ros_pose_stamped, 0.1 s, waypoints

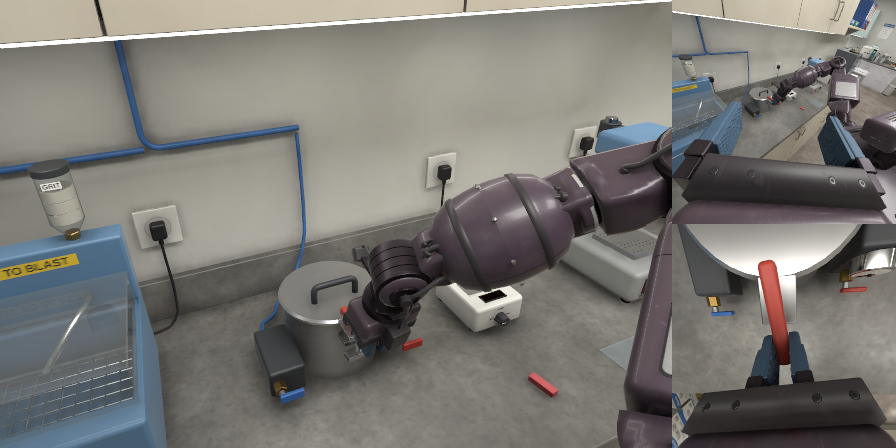R 435 -534 156, 27 -21 -94, -62 -79 0, 16. L 460 75 565, -4 -100 -7, -100 4 -1, 94. Camera 272 -30 654, 35 -81 -48, -92 -38 -3
right_pose: {position: {x: 0.4352, y: -0.5339, z: 0.1563}, orientation: {x: 0.930, y: -0.322, z: 0.166, w: 0.056}}
right_gripper: {position: 0.0158}
left_pose: {position: {x: 0.4604, y: 0.0754, z: 0.5645}, orientation: {x: 0.506, y: -0.528, z: 0.475, w: 0.489}}
left_gripper: {position: 0.0940}

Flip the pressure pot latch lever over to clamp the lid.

right_pose: {position: {x: 0.4404, y: -0.5270, z: 0.1547}, orientation: {x: 0.901, y: -0.411, z: 0.126, w: 0.053}}
right_gripper: {position: 0.0110}
left_pose: {position: {x: 0.4607, y: 0.0754, z: 0.5649}, orientation: {x: 0.506, y: -0.528, z: 0.475, w: 0.489}}
